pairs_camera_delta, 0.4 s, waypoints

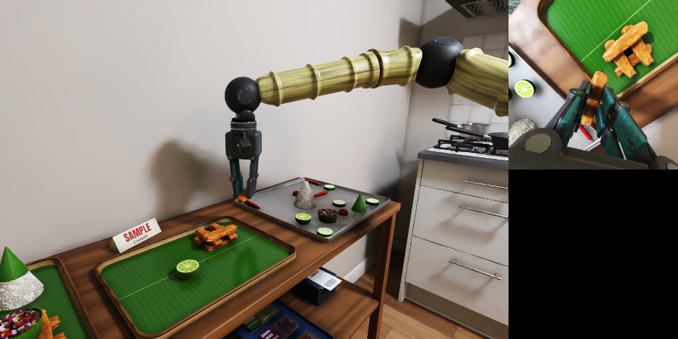R -25 49 722, 1 96 26, -97 -5 22, 21. Camera 1195, 0 -97 -26

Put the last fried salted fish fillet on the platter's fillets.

position x=-69 y=+31 z=-45 rotation rx=+0.1 ry=+29.4 rz=+8.6 grip=-2
